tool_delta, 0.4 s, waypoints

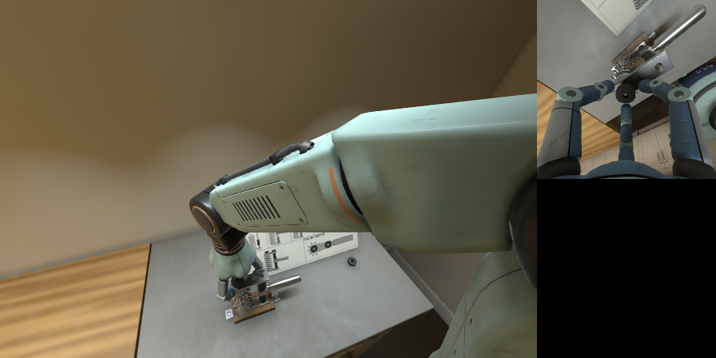R -73 489 225, 1 100 -1, 62 -1 -79, 40, tips 0 -28 146, 24 14 146, -24 14 146. Base. Camera 1534, 0 63 78, 100 0 0

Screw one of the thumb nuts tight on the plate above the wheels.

R500500500500500500488t500508500i493496500m508495500 B500500500
